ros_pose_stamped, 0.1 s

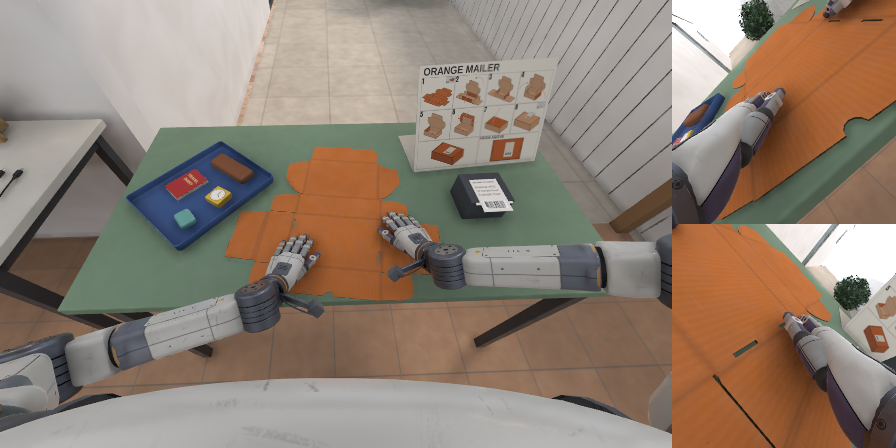R 495 -169 749, 19 5 -98, 94 27 20, 30, tips 55 104 75, 27 143 96, 3 154 101, -18 144 98, -40 123 85. L 415 99 749, 18 -4 -98, -96 20 -18, 31, tips 56 -104 75, 27 -144 96, 6 -155 100, -17 -145 97, -40 -123 85. Base. Head 0 55. Camera 118 0 1404, 58 0 -81, 0 -100 0
right_pose: {position: {x: 0.4945, y: -0.1695, z: 0.7492}, orientation: {x: 0.598, y: 0.795, z: 0.077, w: 0.061}}
right_gripper: {position: 0.0297}
right_thumb: {thumb_x: 0.0554, thumb_y: 0.1037, thumb_z: 0.0747}
right_index: {index_x: 0.0270, index_y: 0.1431, index_z: 0.0965}
right_middle: {middle_x: 0.0031, middle_y: 0.1538, middle_z: 0.1012}
right_ring: {ring_x: -0.0179, ring_y: 0.1438, ring_z: 0.0985}
right_little: {little_x: -0.0399, little_y: 0.1234, little_z: 0.0850}
left_pose: {position: {x: 0.4149, y: 0.0986, z: 0.7491}, orientation: {x: -0.629, y: 0.772, z: -0.071, w: 0.058}}
left_gripper: {position: 0.0309}
left_thumb: {thumb_x: 0.0559, thumb_y: -0.1037, thumb_z: 0.0748}
left_index: {index_x: 0.0268, index_y: -0.1442, index_z: 0.0961}
left_middle: {middle_x: 0.0055, middle_y: -0.1550, middle_z: 0.0997}
left_ring: {ring_x: -0.0170, ring_y: -0.1453, ring_z: 0.0969}
left_little: {little_x: -0.0399, little_y: -0.1234, little_z: 0.0849}
base: {forward: 0.0000, left: 0.0000, turn_left: 0.000}
head: {pan: 0.003, tilt: 0.953}

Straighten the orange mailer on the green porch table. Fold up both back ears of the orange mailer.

right_pose: {position: {x: 0.4946, y: -0.1675, z: 0.7421}, orientation: {x: 0.616, y: 0.784, z: 0.057, w: 0.044}}
right_gripper: {position: 0.0145}
right_thumb: {thumb_x: 0.0556, thumb_y: 0.1034, thumb_z: 0.0746}
right_index: {index_x: 0.0269, index_y: 0.1427, index_z: 0.0969}
right_middle: {middle_x: 0.0031, middle_y: 0.1427, middle_z: 0.1122}
right_ring: {ring_x: -0.0173, ring_y: 0.1422, ring_z: 0.1002}
right_little: {little_x: -0.0401, little_y: 0.1228, little_z: 0.0857}
left_pose: {position: {x: 0.4136, y: 0.1039, z: 0.7410}, orientation: {x: -0.613, y: 0.787, z: -0.055, w: 0.042}}
left_gripper: {position: 0.0164}
left_thumb: {thumb_x: 0.0558, thumb_y: -0.1038, thumb_z: 0.0747}
left_index: {index_x: 0.0267, index_y: -0.1439, index_z: 0.0963}
left_middle: {middle_x: 0.0055, middle_y: -0.1435, middle_z: 0.1116}
left_ring: {ring_x: -0.0182, ring_y: -0.1428, ring_z: 0.0995}
left_little: {little_x: -0.0401, little_y: -0.1228, little_z: 0.0857}
base: {forward: 0.0000, left: 0.0001, turn_left: 0.000}
